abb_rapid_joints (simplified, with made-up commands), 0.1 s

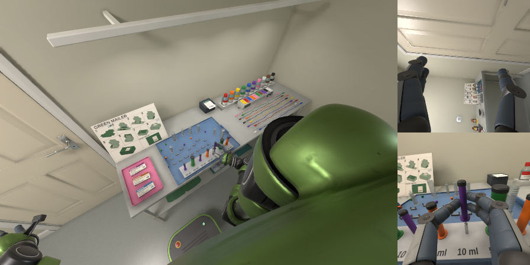R joints 61 -7 77 85 -101 -20, 450 -414 112, 100 1 -1, 1 -100 0, 7, tips 0 -12 144, 12 11 146, -12 11 146. L joints 34 -12 142 0 -80 0, 467 483 388, 83 56 0, 0 0 -100, 126, tips 0 75 145, 12 -74 147, -12 -74 147. Torso joints 750. Base. Head -33 52. Camera 95 -42 899, 52 -34 -78, -55 -84 0
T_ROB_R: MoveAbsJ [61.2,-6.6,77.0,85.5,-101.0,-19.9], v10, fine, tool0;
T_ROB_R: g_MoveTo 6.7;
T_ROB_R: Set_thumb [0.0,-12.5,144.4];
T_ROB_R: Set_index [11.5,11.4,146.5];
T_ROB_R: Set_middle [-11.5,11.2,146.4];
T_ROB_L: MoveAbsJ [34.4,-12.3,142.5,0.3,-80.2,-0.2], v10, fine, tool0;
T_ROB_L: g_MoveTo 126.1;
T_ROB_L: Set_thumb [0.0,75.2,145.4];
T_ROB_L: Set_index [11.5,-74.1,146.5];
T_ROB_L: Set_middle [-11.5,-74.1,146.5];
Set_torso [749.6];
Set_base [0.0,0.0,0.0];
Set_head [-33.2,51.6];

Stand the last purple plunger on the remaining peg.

T_ROB_R: MoveAbsJ [61.3,-5.9,74.7,84.7,-100.8,-21.3], v100, fine, tool0;
T_ROB_R: g_MoveTo 0.0;
T_ROB_R: Set_thumb [0.0,3.7,136.6];
T_ROB_R: Set_index [11.5,-2.9,140.1];
T_ROB_R: Set_middle [-11.5,-3.8,140.3];
Set_base [0.1,-0.1,0.0];
